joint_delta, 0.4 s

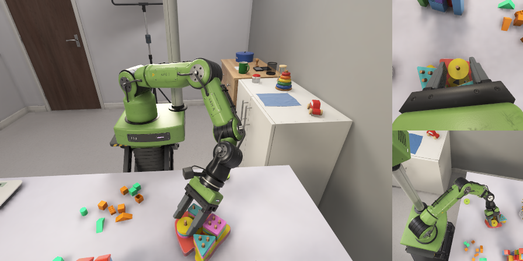R joints -57 73 -21 79 28 37 -92, 468 186 51, 40 -57 -72, -82 -58 0, 55. Torso joints 201. Camera 831 215 559, -86 2 -51, 4 100 -3

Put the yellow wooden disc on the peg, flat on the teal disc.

R490458489524501514483500
